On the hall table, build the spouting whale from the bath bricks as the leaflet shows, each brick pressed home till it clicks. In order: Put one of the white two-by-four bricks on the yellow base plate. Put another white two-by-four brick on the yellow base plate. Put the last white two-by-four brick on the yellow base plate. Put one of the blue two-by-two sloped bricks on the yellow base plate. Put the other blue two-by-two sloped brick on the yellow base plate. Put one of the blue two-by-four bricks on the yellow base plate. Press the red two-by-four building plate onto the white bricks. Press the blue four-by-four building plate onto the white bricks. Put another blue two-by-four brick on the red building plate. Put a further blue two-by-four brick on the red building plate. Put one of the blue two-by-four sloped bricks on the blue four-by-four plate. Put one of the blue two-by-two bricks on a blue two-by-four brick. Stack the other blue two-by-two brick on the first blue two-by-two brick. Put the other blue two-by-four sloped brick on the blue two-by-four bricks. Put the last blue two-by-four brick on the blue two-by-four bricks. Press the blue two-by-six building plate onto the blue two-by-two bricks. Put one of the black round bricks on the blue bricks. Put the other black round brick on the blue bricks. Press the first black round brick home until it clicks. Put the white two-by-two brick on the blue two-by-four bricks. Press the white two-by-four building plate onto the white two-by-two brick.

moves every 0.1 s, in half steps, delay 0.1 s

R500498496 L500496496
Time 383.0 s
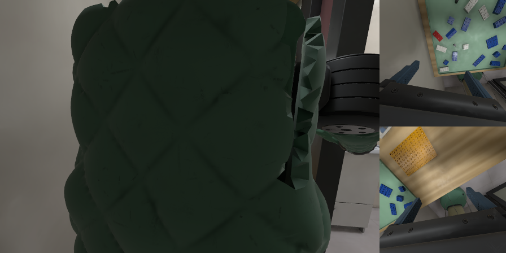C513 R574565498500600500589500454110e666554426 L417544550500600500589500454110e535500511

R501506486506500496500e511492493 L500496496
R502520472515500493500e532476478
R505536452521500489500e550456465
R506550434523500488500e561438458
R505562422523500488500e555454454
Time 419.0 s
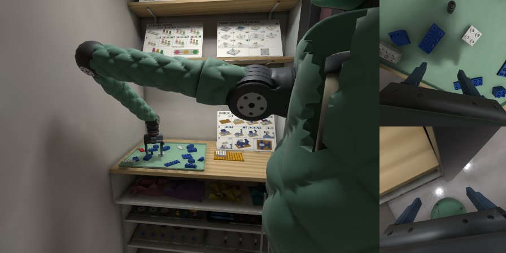C513 R647616445511594532595500467110e766564411 L443608518501600500598499518075e418478419

L395496477500532500500
L416498481502526502500
L430496484502520502500
L446496486500514502500
L463494490500508500500
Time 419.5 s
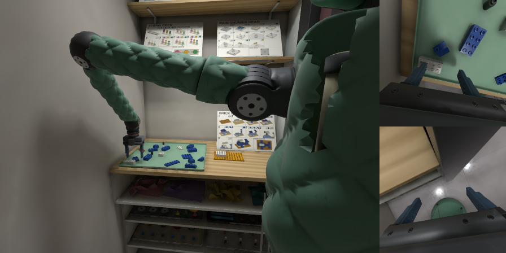C513 R647616445511594532595500467110e766564411 L417608513500600500600500491075e418473413

L477496491500504500500
L489496493
hold
L500496498
hold
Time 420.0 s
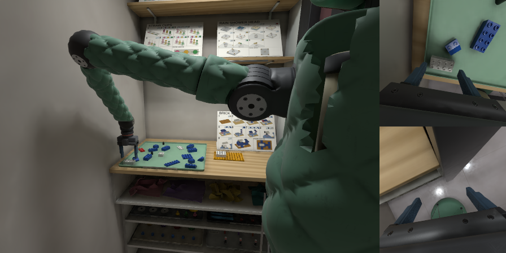C513 R647616445511594532595500468110e766564410 L411608511500600500599500487075e418473412

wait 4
L498514500500500500504
L496530499
L498528500
L500516498
L503506497
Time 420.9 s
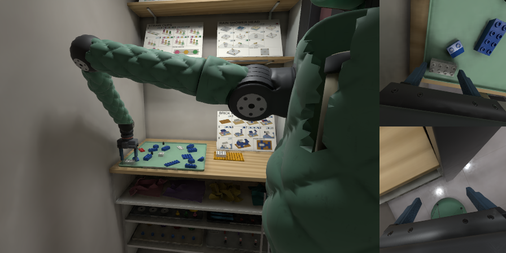C513 R647616445511594532595500468110e766564411 L410613512501600500599499487075e418476415

hold
hold
L500496498
hold
hold
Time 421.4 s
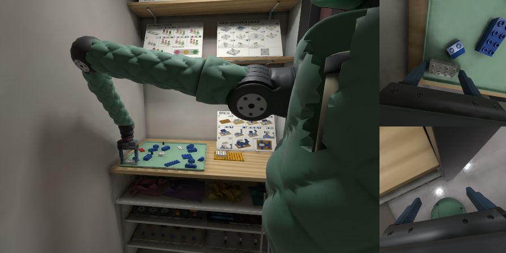C513 R647616445511594532595500467110e766564410 L410615511500600500599500487079e418477415

hold
hold
L501496496502500500473
hold
L502496498
hold
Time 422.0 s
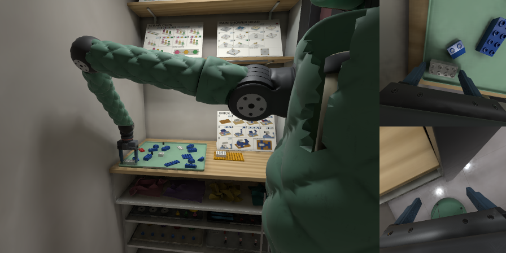C513 R647616445511594532595500467110e766564410 L410615511500600501599500487079e418477415

hold
hold
L502480498
L505452497
L516442500500496500500
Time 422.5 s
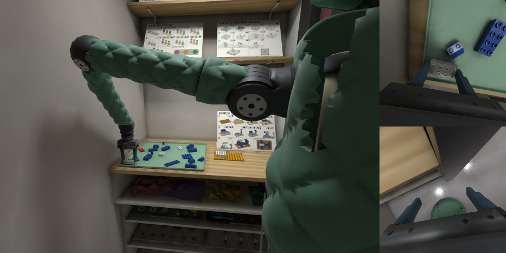C513 R647616445511594532595500468110e766564410 L411612512500600501599500487062e418476414

L534456502500490500500
L557476509500484500500e498510508
L573492512498478500500
L593496515498474500500
L611498516500468500500
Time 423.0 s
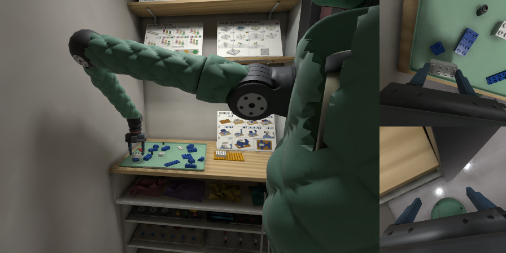C513 R647616445511594532595500467110e766564410 L425605515500600500600500501062e418472413

L619494518502466500500
L621494519500466500500
L623496519500464498500
L621496519500464498500
L619496518500464500500
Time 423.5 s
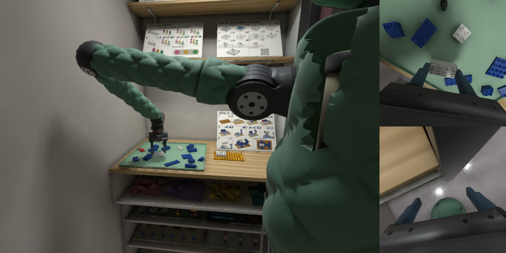C513 R647616445511594532595500468110e766564410 L456605520500600500594500533062e418479420

L623496519500464500500
L623496519500464500500
L621496519500464498500
L621496519500464498500
L621496519500466500500
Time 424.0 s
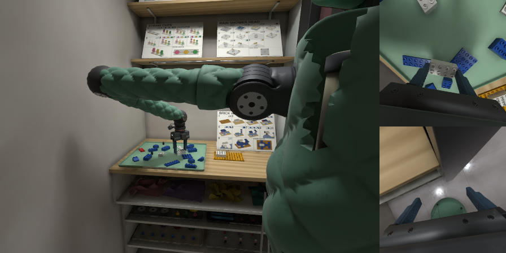C513 R647616445511594532595500468110e765564411 L489605527500600500578500563062e419498431

L619496518502466500500
L618496520502464500500
L621496519500464500500e553616573
L625496520500464500500e561612575
L625496520500464500500
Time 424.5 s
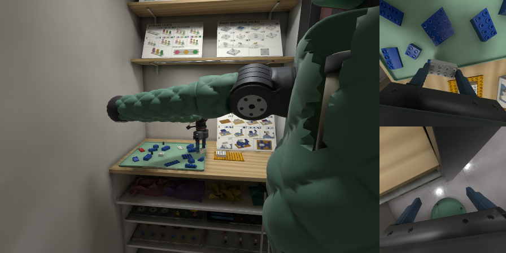C513 R647616445511594532595500468110e765564411 L522604533500600500553500585062e428527447

L621498519500466500500
L615498517502468500500
L603496515502470500500
L590496512500476500500
L574496508500482500500
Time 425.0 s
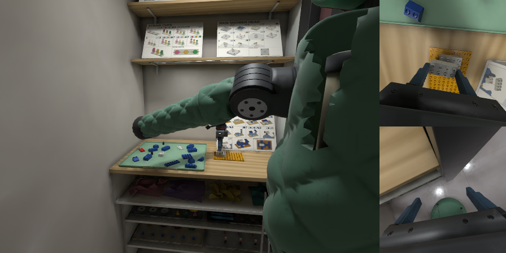C513 R647616445511594532595500468110e765564411 L552604539500600500525500597062e447551466

L558496507502486500500
L542498505502490498500e539522527
L526500504
L514502501
L509504498500500500500
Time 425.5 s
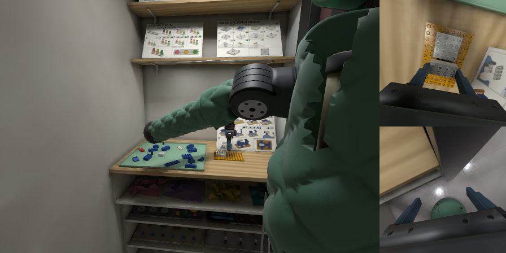C513 R647616445511594532595500468110e765564411 L565605542500600500516500599062e458559474

hold
hold
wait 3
L498498498
hold
hold
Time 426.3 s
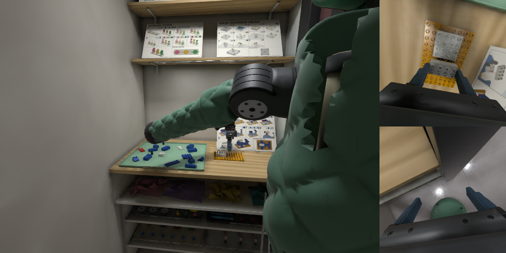C513 R647616445511594532595500467110e765564411 L565606542500600500515500599062e458559474

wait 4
L503516497
L503532497
L498530498
L494516499
L496508499
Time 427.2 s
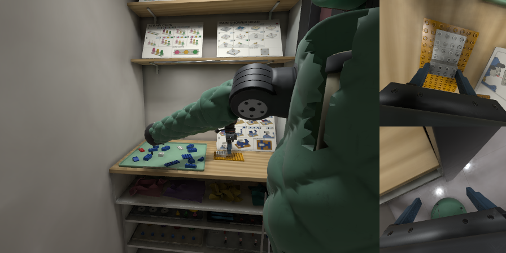C513 R647616445511594532595500468110e765564411 L565611542500600500515500599062e459561473

L500506500
L501502496
L499498494
L501498496
L502500502
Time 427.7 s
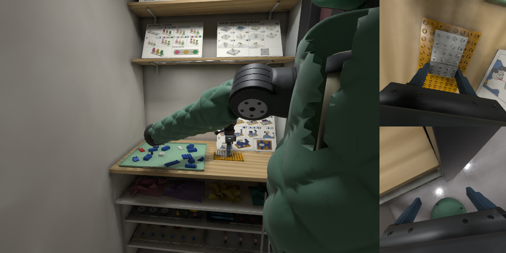C513 R647616445511594532595500468110e765564411 L564613542500600500515500599062e458562472

L502512498
L500524492
L500528490
L500524492498500502500
L501510494
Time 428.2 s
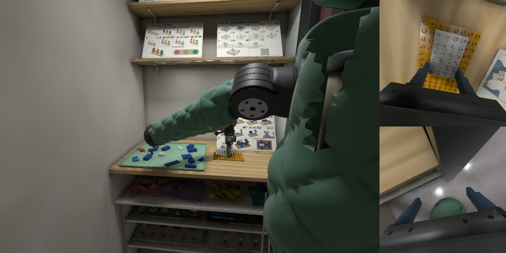C513 R647616445511594532595500467110e765564411 L564614542500600502515498599063e458562472

L501500496
L500498498
hold
hold
hold
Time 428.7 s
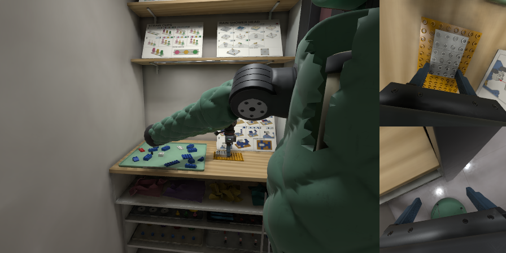C513 R647616445511594532595500468110e765564411 L564614542500600501516499599062e458562472

L501498494498500500513
hold
hold
hold
L500492498
L498474498
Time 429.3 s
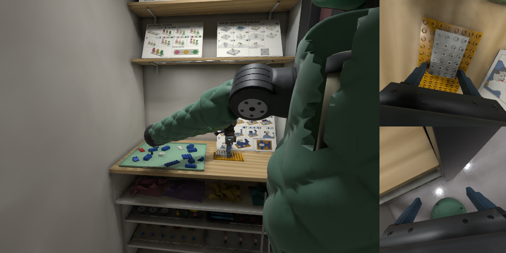C513 R647616445511594532595500467110e765564411 L564614542500600501516499599075e458562472

L493458496
L477464495500502500500
L455478492500506500500
L432490491500510500500e455462473
L412494489500512500500
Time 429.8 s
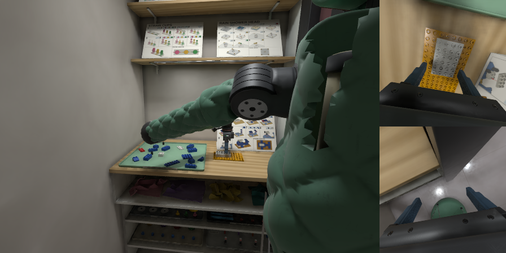C513 R647616445511594532595500468110e765564411 L559608541500600500518500598075e454558470

L394496487500516500500
L383496484500518500500
L375496482500518502500
L379496483500518502500
L374496484500520500500
